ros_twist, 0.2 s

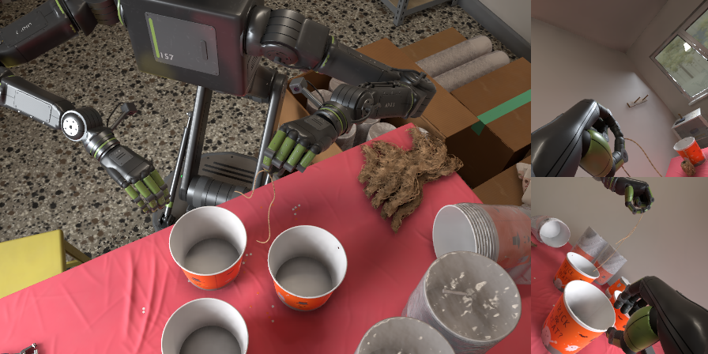R 409 50 209, 24 47 -85, 30 80 53, 30, tips 15 24 124, 21 69 125, 4 69 125, -12 70 121, -28 71 110. L 431 302 440, 80 -35 -49, -46 18 -87, 0, tips 18 -41 107, 19 -51 108, 7 -45 63, -11 -43 56, -22 -42 51. Camera 902 441 1154, -54 -16 -83, -30 95 1

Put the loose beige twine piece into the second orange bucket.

right_twist: {linear: {x: 0.000, y: 0.000, z: 0.000}, angular: {x: 0.00, y: 0.00, z: 0.00}}
right_gripper: {position: 0.030}
right_thumb: {thumb_x: 0.000, thumb_y: 0.000, thumb_z: 0.000}
right_index: {index_x: 0.000, index_y: 0.000, index_z: 0.000}
right_middle: {middle_x: 0.000, middle_y: 0.000, middle_z: 0.000}
right_ring: {ring_x: 0.000, ring_y: 0.000, ring_z: 0.000}
right_little: {little_x: 0.000, little_y: 0.000, little_z: 0.000}
left_twist: {linear: {x: 0.024, y: -0.144, z: 0.004}, angular: {x: -0.01, y: -0.15, z: -0.39}}
left_gripper: {position: 0.000}
left_thumb: {thumb_x: 0.000, thumb_y: 0.000, thumb_z: 0.000}
left_index: {index_x: 0.000, index_y: 0.000, index_z: 0.000}
left_middle: {middle_x: 0.000, middle_y: 0.000, middle_z: 0.000}
left_ring: {ring_x: 0.000, ring_y: 0.000, ring_z: 0.000}
left_little: {little_x: 0.000, little_y: 0.000, little_z: 0.000}
